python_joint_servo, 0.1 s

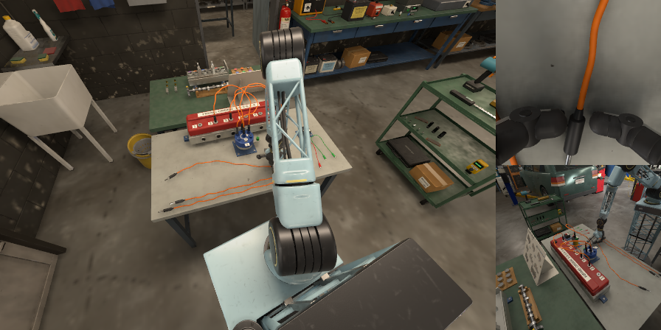R joints 21 55 -8 117 -129 -5 126, 554 -283 4, 6 -9 -99, 93 -37 9, 20, tips 0 -23 157, 30 125 157, 0 21 160, -30 125 157. Torso joints 632. Base. Camera 5 170 974, 53 -27 -81, -45 -89 0
arm.servo_j([0.366, 0.954, -0.148, 2.044, -2.259, -0.085, 2.199])
arm.gripper.move(0.020)
arm.move_thumb(0.000, -0.023, 0.157)
arm.move_index(0.030, 0.125, 0.157)
arm.move_middle(0.000, 0.021, 0.160)
arm.move_ring(-0.030, 0.125, 0.157)
torso.move(0.632)
base.move(0.000, 0.000, 0.000)

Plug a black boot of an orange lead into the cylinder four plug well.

arm.servo_j([0.374, 0.957, -0.140, 2.043, -2.259, -0.078, 2.196])
arm.gripper.move(0.011)
arm.move_thumb(0.000, -0.019, 0.158)
arm.move_index(0.030, 0.125, 0.156)
arm.move_middle(0.000, 0.016, 0.160)
